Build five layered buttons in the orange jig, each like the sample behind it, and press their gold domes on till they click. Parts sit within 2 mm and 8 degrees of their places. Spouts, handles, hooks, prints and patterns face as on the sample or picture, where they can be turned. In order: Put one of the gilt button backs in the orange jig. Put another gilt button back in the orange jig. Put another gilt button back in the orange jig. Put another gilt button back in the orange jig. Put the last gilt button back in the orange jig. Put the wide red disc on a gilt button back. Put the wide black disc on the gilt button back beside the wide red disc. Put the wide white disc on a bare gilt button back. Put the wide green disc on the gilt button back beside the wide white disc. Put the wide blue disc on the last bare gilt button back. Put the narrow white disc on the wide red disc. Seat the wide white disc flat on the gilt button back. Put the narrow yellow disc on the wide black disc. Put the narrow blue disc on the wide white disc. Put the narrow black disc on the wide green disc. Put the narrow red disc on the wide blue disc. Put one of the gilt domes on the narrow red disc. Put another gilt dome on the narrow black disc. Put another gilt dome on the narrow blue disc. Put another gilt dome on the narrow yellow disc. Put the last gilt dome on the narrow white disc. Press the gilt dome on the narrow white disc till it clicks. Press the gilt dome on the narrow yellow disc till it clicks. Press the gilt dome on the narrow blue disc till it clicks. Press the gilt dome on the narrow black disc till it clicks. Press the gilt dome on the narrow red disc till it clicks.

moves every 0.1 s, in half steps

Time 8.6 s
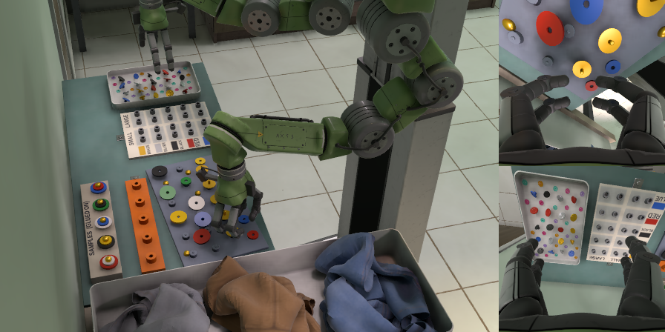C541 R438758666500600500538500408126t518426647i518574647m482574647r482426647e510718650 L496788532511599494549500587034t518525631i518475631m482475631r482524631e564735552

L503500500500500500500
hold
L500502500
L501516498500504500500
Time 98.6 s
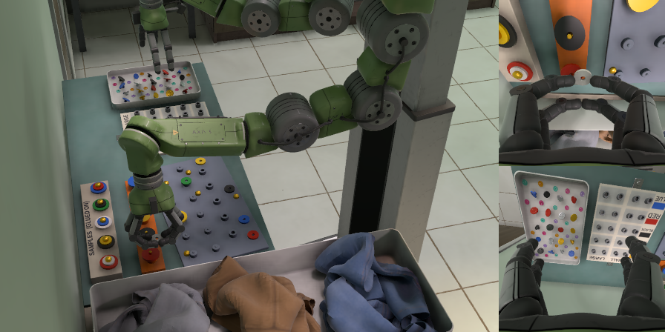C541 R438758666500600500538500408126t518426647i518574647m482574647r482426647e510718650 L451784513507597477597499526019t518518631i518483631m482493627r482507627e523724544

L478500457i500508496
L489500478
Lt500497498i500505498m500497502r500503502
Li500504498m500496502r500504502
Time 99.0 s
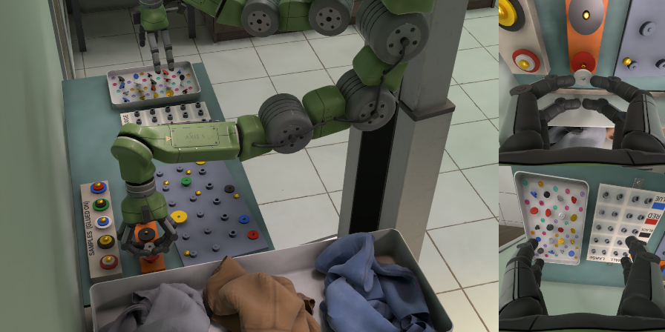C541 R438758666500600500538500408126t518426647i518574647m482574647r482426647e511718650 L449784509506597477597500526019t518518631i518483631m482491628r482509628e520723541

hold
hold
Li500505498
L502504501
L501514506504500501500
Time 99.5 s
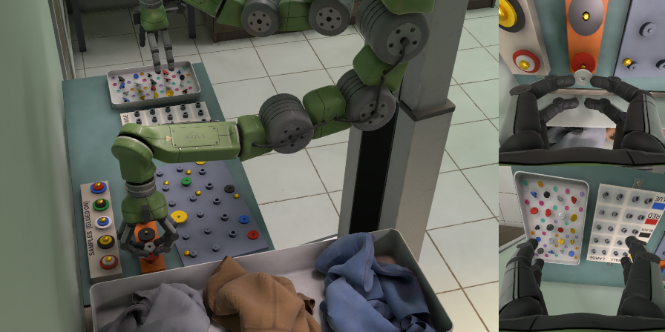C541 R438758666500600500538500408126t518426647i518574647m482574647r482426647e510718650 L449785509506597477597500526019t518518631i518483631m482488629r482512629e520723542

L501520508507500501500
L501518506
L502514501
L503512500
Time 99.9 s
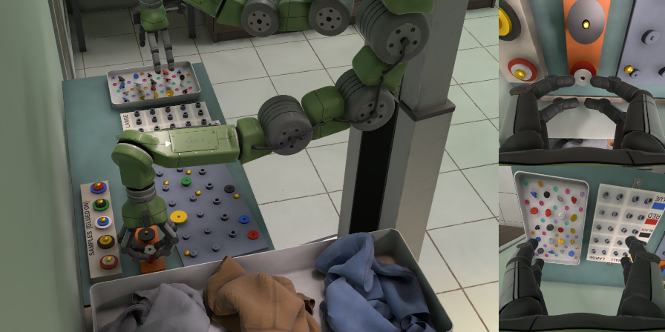C541 R438758666500600500538500408126t518426647i518574647m482574647r482426647e510718650 L448788510506598480597499526019t518518631i518483631m482488629r482512629e520724541

L503510500t500498499i500503499
Lt500500501i500501500
L500502500t500501500i500499500m500499500r500501500
Lt500502500i500498500m500498500r500502500
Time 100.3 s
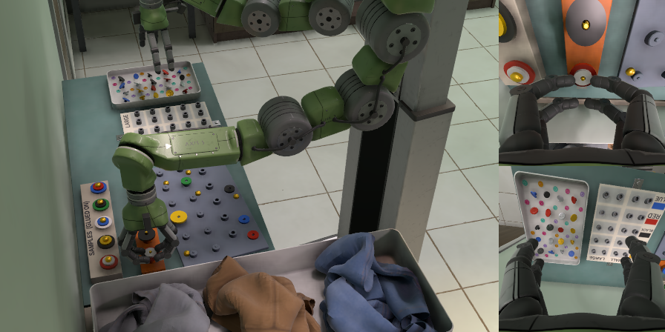C541 R439758666500600500538500408126t518426647i518574647m482574647r482426647e510718650 L448790510506598480597499526019t518518631i518483631m482488629r482512629e520724541

Lt500503499i500497500m500497500r500503500
Lt500504500i500496500m500494501r500506501
Lt500501500i500498500m500494501r500506501
Lm500495501r500505501
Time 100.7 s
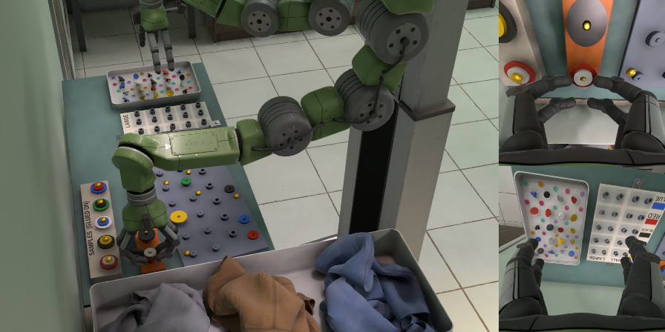C541 R438758666500600500538500408126t518426647i518574647m482574647r482426647e510718650 L448791510506598480597499526027t518522631i518479631m482483630r482517630e519724541

L503494500
L503488500t500499500
L503478500i500500499
L503470500
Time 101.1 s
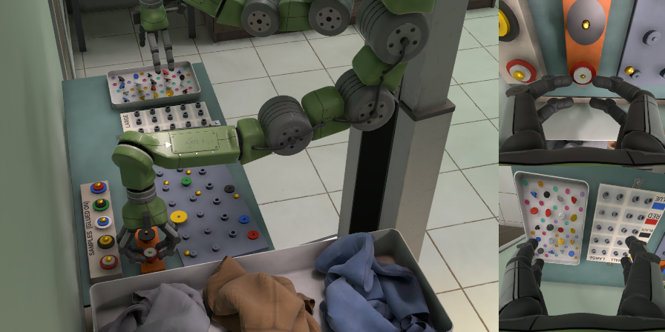C541 R438758666500600500538500408126t518426647i518574647m482574647r482426647e510718650 L448788510506598480597500526025t518521631i518480631m482480630r482520630e520724541

L500470513497504500500t500505499i500495499m500494500r500505500
L495476535493512499500t500506500i500493500m500493500r500507500
L490486561490516500500t500505500
L483494581490518500500
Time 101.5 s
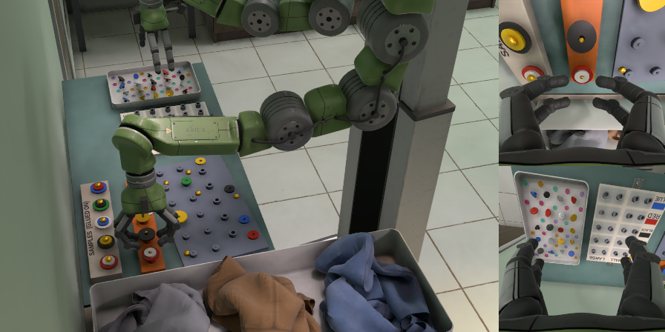C541 R439758666500600500538500408126t518426647i518574647m482574647r482426647e510718650 L447784516504597475598501519036t518526631i518474630m482474630r482525630e520723545

L483504594488518498500
L482508596488518498500
Re497498500 L483510591490518500500e489508545
L484510584490518500500e489506542
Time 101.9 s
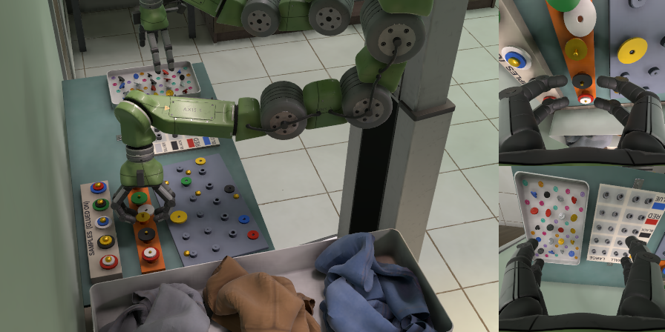C541 R438758666500600500538500408126t518426647i518574647m482574647r482426647e510718650 L443785536501594467600501506038t518527631i518473630m482473630r482527630e519724555

L488508570490516500500e488502537
L493508551493512499500e490500528
L496504530496508499500
L500502513497504500500
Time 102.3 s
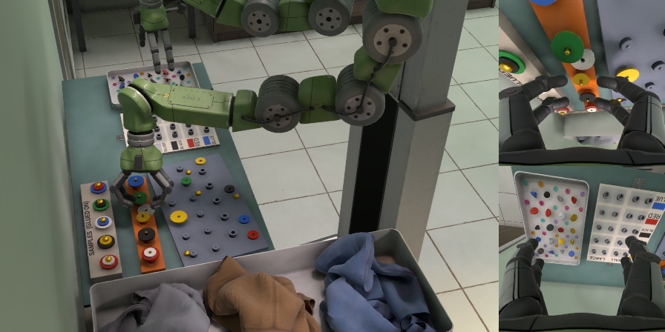C541 R438758666500600500538500408126t518426647i518574647m482574647r482426647e510718650 L440787547499592461600500497038t518527631i518473630m482473630r482527630e517724561

hold
hold
hold
L503516500498498499500
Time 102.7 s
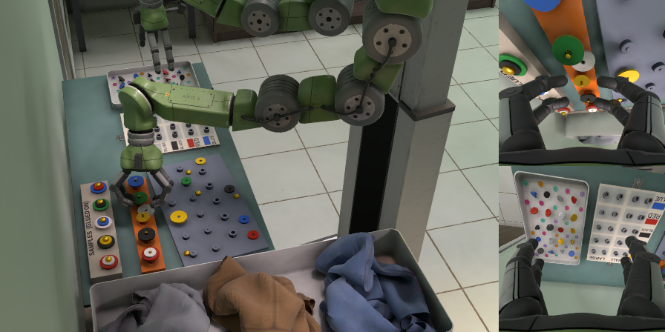C541 R438758666500600500538500408126t518426647i518574647m482574647r482426647e510718650 L440787547499592461600500496038t518527631i518473630m482473630r482527630e517724561

L503532500498496499500
L503536500
L503528500
L503518500499500502500
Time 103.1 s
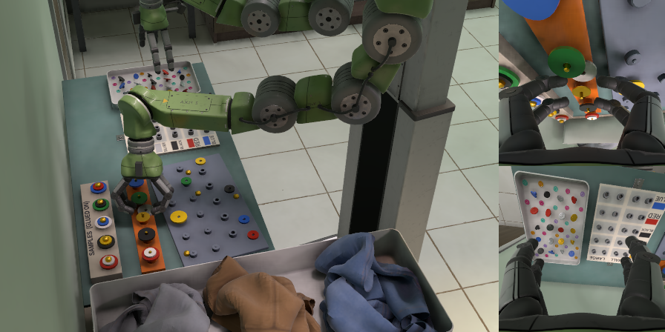C541 R438758666500600500538500408126t518426647i518574647m482574647r482426647e510718650 L440793548500592460600499498038t518527631i518473630m482473630r482527630e516725562

L504512498
hold
hold
hold
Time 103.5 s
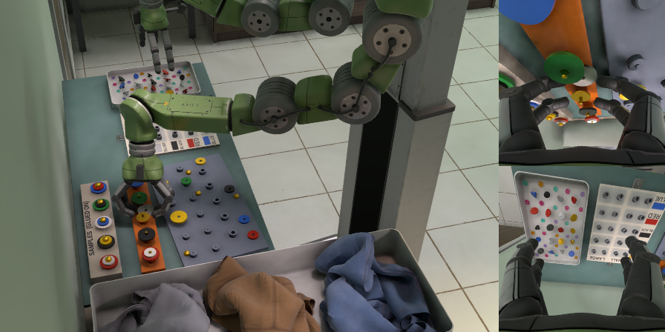C541 R438758666500600500538500408126t518426647i518574647m482574647r482426647e510718650 L440795548500591459600500498038t518527631i518473630m482473630r482527630e516726562

Lt500493500i500505500m500505500r500495500
hold
Li500505500m500505500r500495500
L503500500t500501499i500501499m500501500r500499500
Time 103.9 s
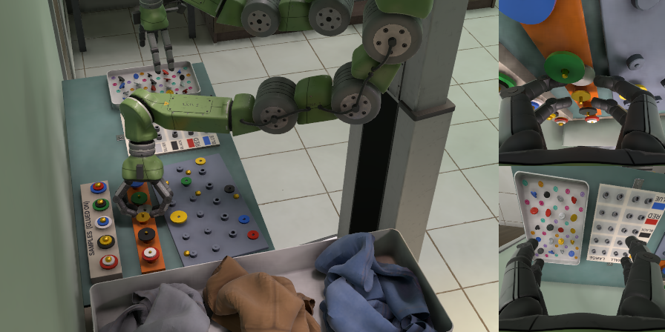C541 R438758666500600500538500408126t518426647i518574647m482574647r482426647e510718650 L440795548500591459600500498032t518523631i518474631m482478630r482522630e516726562

Lt500499498i500505498m500502499r500498499
Lt500498498i500507497m500503498r500497498
L504498498t500496498m500504498r500496498
L508496499t500496499r500496499
L514494498i500507499m500503500
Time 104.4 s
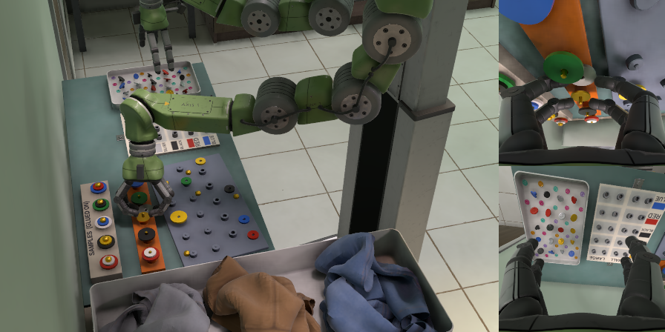C541 R438758666500600500538500408126t518426647i518574647m482574647r482426647e510718650 L441795548500591459600500498032t518524630i518476630m482482628r482518629e517726562

L518494499t500494499i500508498m500503500r500497500
L518494499t500496498i500506498m500501500r500500501
L513492500t500496498m500499501
L507488498r500501500
